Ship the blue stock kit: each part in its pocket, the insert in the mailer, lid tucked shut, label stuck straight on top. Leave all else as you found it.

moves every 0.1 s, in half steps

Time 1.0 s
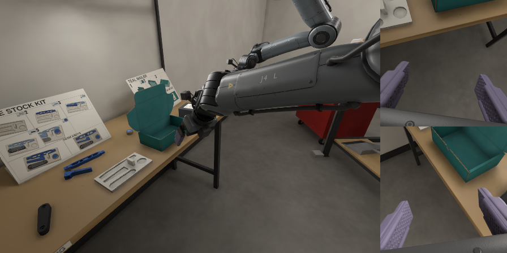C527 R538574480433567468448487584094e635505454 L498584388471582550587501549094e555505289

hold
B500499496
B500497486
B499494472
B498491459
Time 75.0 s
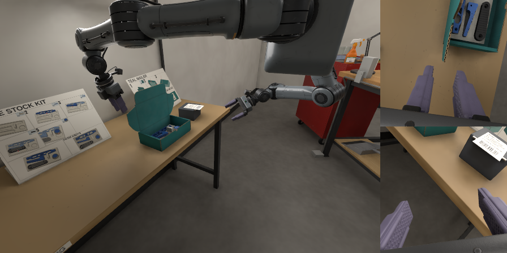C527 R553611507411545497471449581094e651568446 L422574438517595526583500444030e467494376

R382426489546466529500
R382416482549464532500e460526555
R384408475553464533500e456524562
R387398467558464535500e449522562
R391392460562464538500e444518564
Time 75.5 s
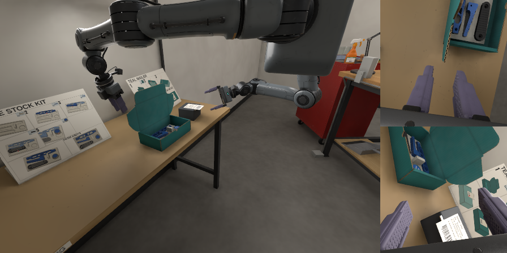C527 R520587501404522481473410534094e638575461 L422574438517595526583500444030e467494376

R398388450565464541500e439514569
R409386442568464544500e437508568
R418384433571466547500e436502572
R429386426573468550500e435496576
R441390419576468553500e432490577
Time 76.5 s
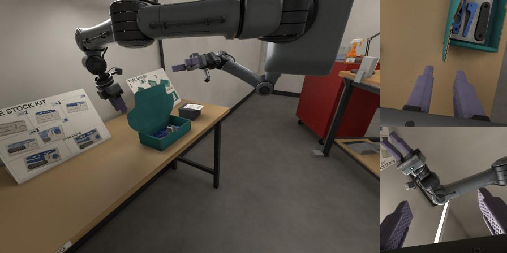C527 R486531459428498431567475430094e601569503 L422574438517595526583500444030e467494376

R505460422575472563500e443444575
R509474430572470564500e448438574
R515488438572470564500e453432571
R518500449570470566500e458426567
R518512462568468563500e464422562
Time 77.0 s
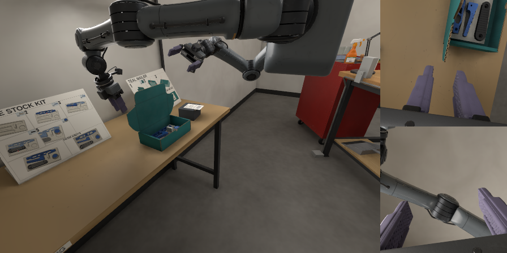C527 R489525440447514416570562465094e587551522 L422574438517595526583500444030e467495376

R518520474565468560500e468418557
R520524481561466559500e471414552
R526530485559462554500e472414544
R531534489557460547500e471416533
R533534494555458540500e470416524
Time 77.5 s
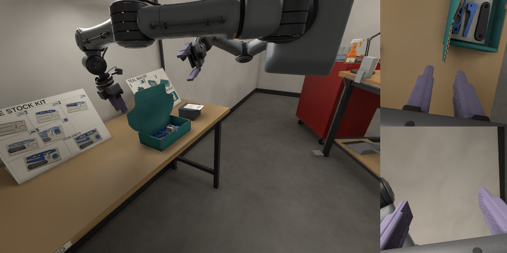C527 R496532434463539416526591531094e579528535 L422574438517595526583500444030e467494376

R535536501554458536500e469416518
R532538512551458532500e476418516
R531540522547458529500e481418513
R529538534546460527500e486418510
R527534542545462524500e489420507
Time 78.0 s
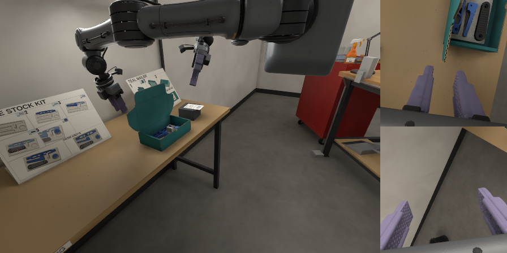C527 R505543439477568430478566572094e573505539 L422574438517595526583500444030e467494376

R523530549542462519500e492420504
R521526555539464516500e498424499
R519520560536466513500e502432501
R516516562534468511500e504434501
R516514562532472510500e506440495
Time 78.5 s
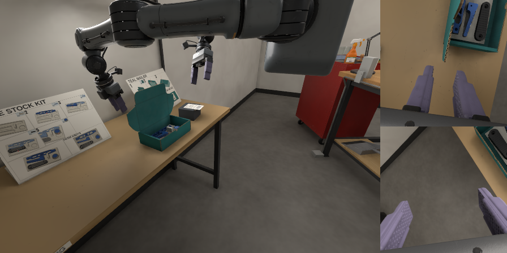C527 R510550454485587452444532577094e573485540 L422574438517595526583500444030e467494376

R516508562531474508500e509436497
R515506561528476504500e508444494
R511502558524478503500e510452495
R511500554522480503500e510456495
R512496550520482502500e511460493
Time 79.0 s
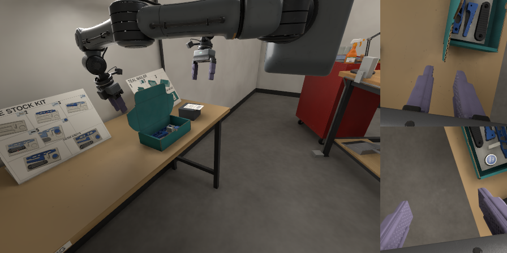C527 R514551471489596473427510567094e576471539 L422574438517595526583500444030e467494376

R511496545516484501500e511464493
R508496540515486500500e510470495
R506494533513490500500e506474494
R506496527511492499500e506480495
R506496521508494500500e507484498
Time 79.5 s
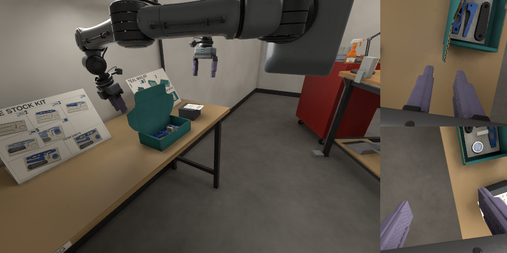C527 R516550481491598484419502558094e579463538 L422574438517595526583500444030e467494376

R503498516506496500500e503488497
R501498509
hold
hold
R489506509
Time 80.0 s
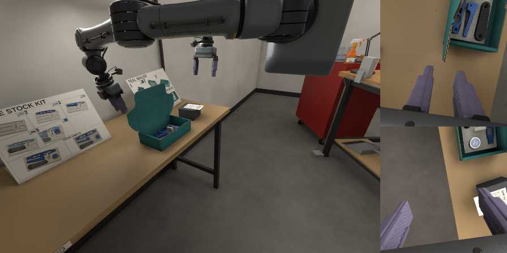C527 R517549483491599487418500557094e579461537 L422574438517595526583500444030e467494376

R475512520
R458522529500498500500
R443528537
R434534544
R428536549500500500460
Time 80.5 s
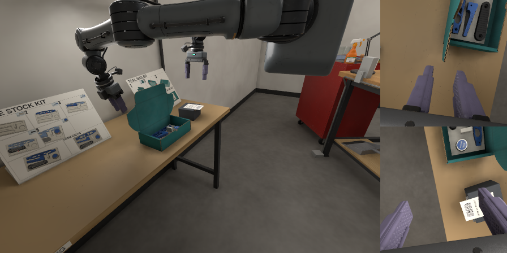C527 R504556492492599487417500556094e573466535 L422574438517595526583500444030e467494376

R426536550502500501460
R426536550501500503460
R426538550
R426538550500500500460
R431534546500500500460
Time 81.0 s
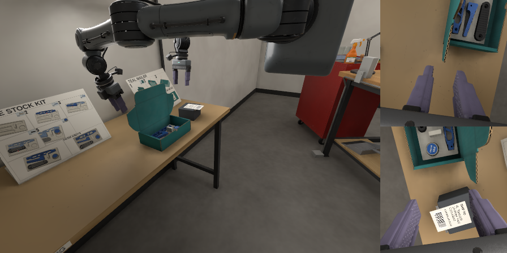C527 R484566506492599487417501556062e560474527 L422574438517595526583500444030e467494376

R439530540501500503468
R455522530
R471514520
R486506510
hold
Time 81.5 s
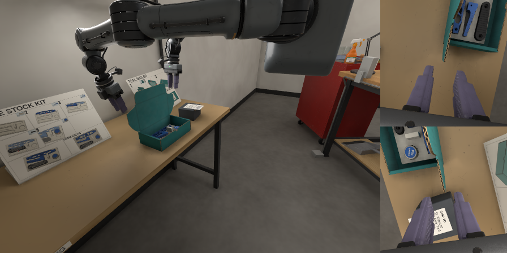C527 R473571513491599487417500556030e552479519 L422574438517595526583500444030e467494376

R500500500
hold
R500502500 L500502500
R498512499 L501512503
R499524497 L505524506e502502501
R497538495 L508536509e499502502
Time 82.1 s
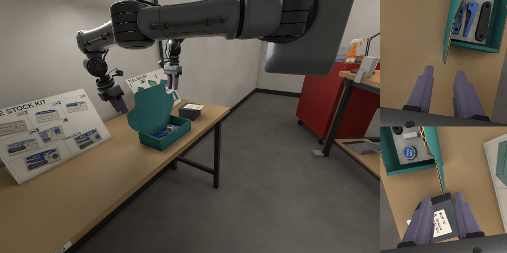C527 R473574513491599487417500556030e551481519 L422576439517595526583500444030e467495376

R496546492 L509542511e503510505
R496546492 L509544513e501512511
R495544494 L507544513e503510511
R497536497 L505536510e501512511
R499526496 L505526506
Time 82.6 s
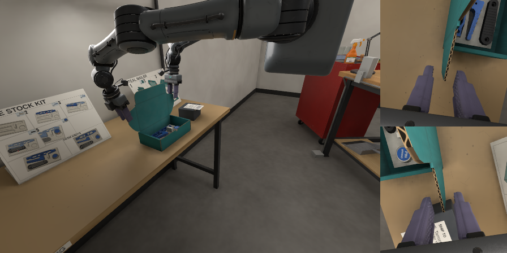C527 R472586511491599487417500556030e548489517 L424588442518595525582500443030e467498379

R499514497 L503512503
hold
hold
R499500502500500500470 L498500499500500500470
R500500500
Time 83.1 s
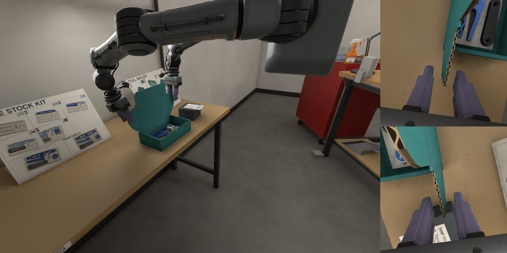C527 R472588511491599487417500556030e548490516 L425589442518595526583500444030e467499379

hold
hold
hold
hold
hold
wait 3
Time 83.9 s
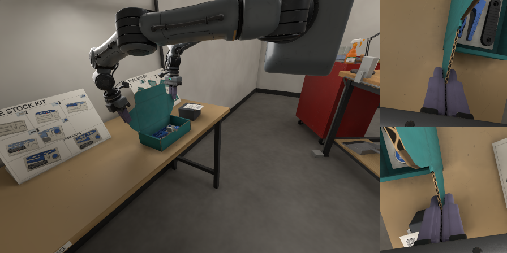C527 R472588511491599487417500556006e548490516 L425590442518595526583500444006e467499379

R503498499500508500500 L504500499500492500500
R505498497500516500500 L507500498500484500500
R506500494500526500500 L510500495500474500500
R509500490500534500500 L515500492500468500500
R510500486500536500500 L517500493500466500500
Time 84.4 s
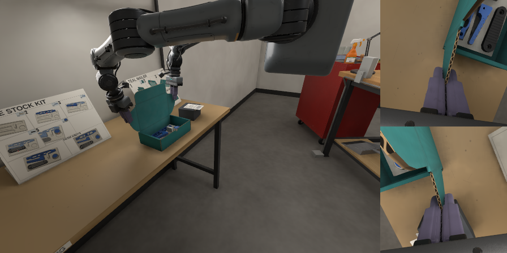C527 R473588510489599489429499570006e551490520 L427589441512595528592500460006e466500370

R510500486498534499500 L516500495501464498500
R509500486498534499500 L518500497501464498500
R507500485500536500500 L517500499500464500500
R507500483500536500500 L516500501502466501500
R505500483500536500500 L518500502500466500500
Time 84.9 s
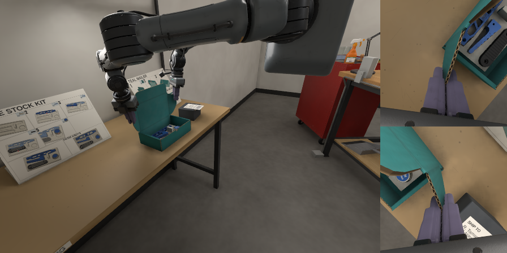C527 R476588507485599494457499590006e554492524 L431590440502595531600500493006e467503358

R503500482499534497500 L518498503501466498500
R502498482499534497500 L517500505501466498500
R502500480500534500500 L519500506502466501500
R502500480499534502500 L519500508501466503500
R502502480499534502500e497502497 L519500508501466503500
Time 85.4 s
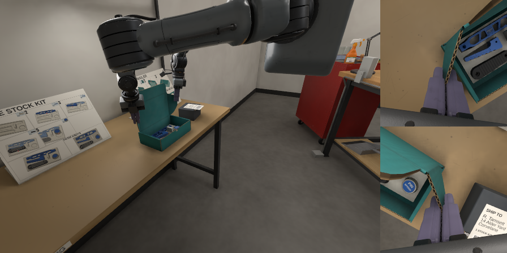C527 R477588503484599499490500599006e554494524 L436590440491595530596501527006e468505353

R498500480501534503500 L518500510502466501500
R498500479501534503500 L516500509502466501500
R498502479501534503500 L518502510503466503500
R500502481503534505500 L518504510505466504500
R500504479502534507500 L518504510505466504500
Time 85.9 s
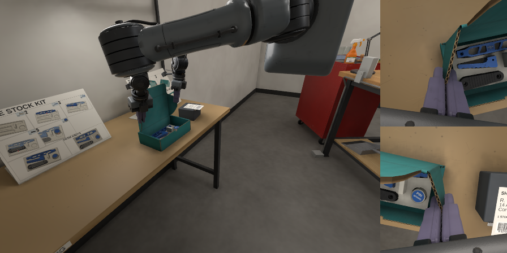C527 R477588498482598506524498597006e553495523 L440590442479594528581501558006e468507353

R500504479502534507500 L518504510505466506500
R500504479503532509500 L519506508506468506500
R502510480506528514500 L519510506511472512500
R507514479511524520500 L520514502516476517500
R511518478513520525500 L521518498519482520500
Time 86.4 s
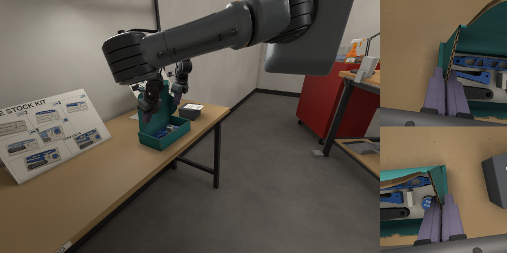C527 R478590493473595518551499586006e552499522 L445592444462588528561501579006e469512352

R512520481513516527500 L520520498521486521500e511518470
R515524484514508528500 L520524496520492523500
R517526486517502526500 L519526493519498527500
R517526486518500524500 L516526490518502524500
R514524490516498522500 L513526491514502521500
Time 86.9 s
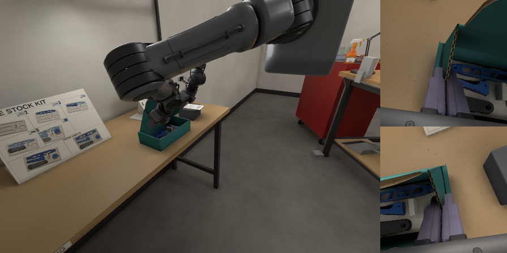C527 R482595489451580534558501582006e553505521 L450598442441570540555499584006e473517341

R511524491515498519500e492518485 L510524495512502521500
R511524493515500519500 L508524494512502521500
R510524495515498519500 L506524494512504523500e499524531
R510522495514498517500 L504522493510504522500e504538533
R508520496512498514500 L504520495509502518500e508540530
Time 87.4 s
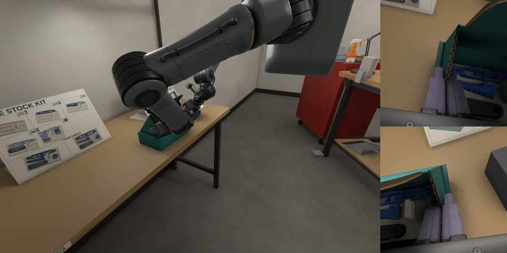C527 R484601488436563544557500582006e551511517 L452603441429551549556499583006e474523347

R505514497508498509500 L503512497507500513500e508530521
R503506499503500503500
hold
R501502498
R501502498500500500510
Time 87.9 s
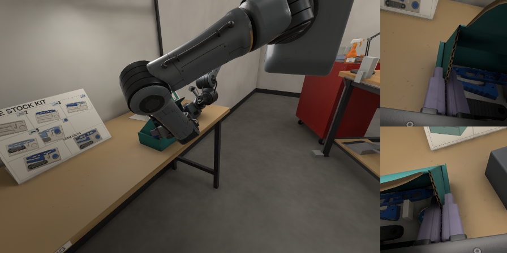C527 R485603487433559546556500583006e551513515 L452605440426545550556500583006e475527349

R501502498500500500505
hold
hold
hold
hold
hold
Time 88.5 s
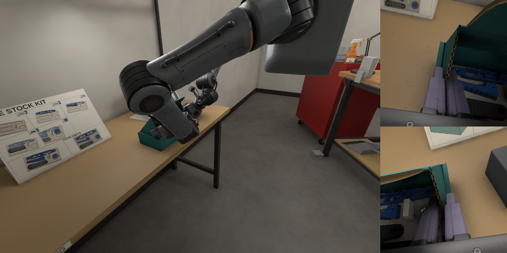C527 R485603487433559546556500583011e550513515 L452605440426546550556500583006e475526349

R508494496
R520484489
R528478484
R529476482
R529476482e535564509
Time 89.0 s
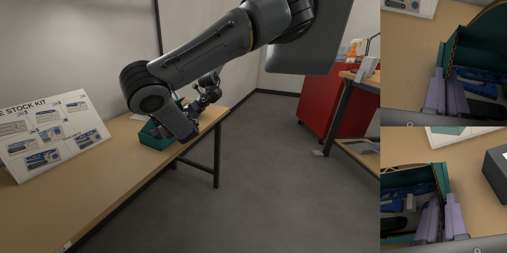C527 R490598484433559545556500583011e554519517 L452605440426546550556500583006e475526349

R527476479500500500500e563604511
R523474499499494496513e565560533
R516472530497486489500e529448568
R508464549495478484500e509366585
R506462556491474481500e531356583
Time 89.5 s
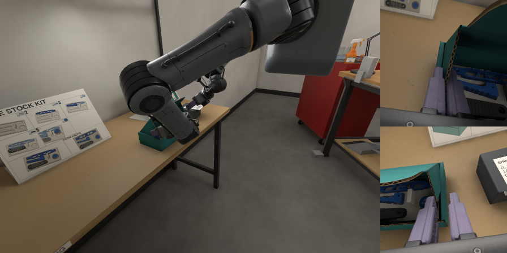C527 R495590487434565537548498588024e565518530 L452605440426546550556500583006e475526349

R508464555488472477500e557378578
R505464552488470479500e572404566
R499460544491466482540
R493460529495464488540 L500502500
R485462514495464494531
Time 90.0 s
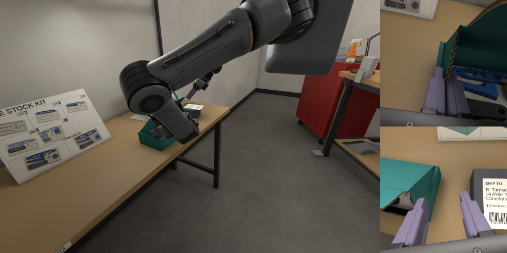C527 R495580499438578513520499598053e582494545 L452605440426546550556500583006e475526349

R480464504496462499500
R475464499499462502500
R476462497499464502500
R476464495499464502500
R476464495499464502500
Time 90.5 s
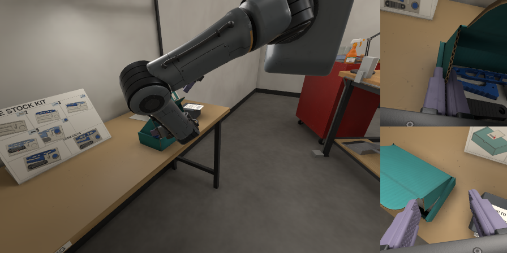C527 R489570499438578490484500599069e589488548 L452605440426545550556500583006e475527349

R476468490499464502500
R470476480500464500500
R465486464499464497500e458482481
R456498447499464496500
R449510434499464496500
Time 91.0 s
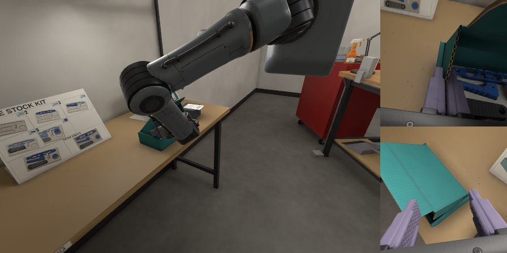C527 R480565491446578469451501587069e581485544 L452605440426545550556500583006e475527349

R446516425500464494500
R443518420500464494500
R442520417500464494500
R447520421500466494500
R458520426500470494500
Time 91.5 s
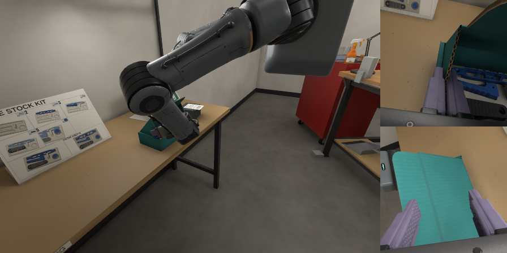C527 R464570469465581453424505565069e557487527 L452605440426545550556500583006e475527349

R474524435502476494500
R503530455501486498500
R525536472500496500500
R530544484
R523552488
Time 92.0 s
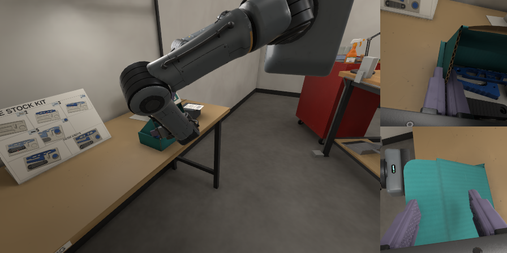C527 R465578457472582449417507556069e550492519 L452605440426545550556500583006e475527349

R508558496503500503500
R497558503506500508500
R486546510508500509500
R486532510506500506481
R499508502503502503500
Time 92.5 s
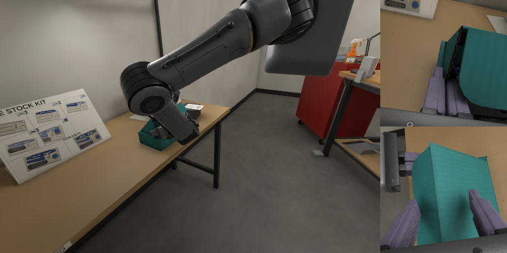C527 R464589458469582452417501555069e549498517 L452605440426546550556500583006e475527349

R514488494501502503500
R518476489506502508500
R518474489510500514500
R516480490509500513500
R512488495506500508500
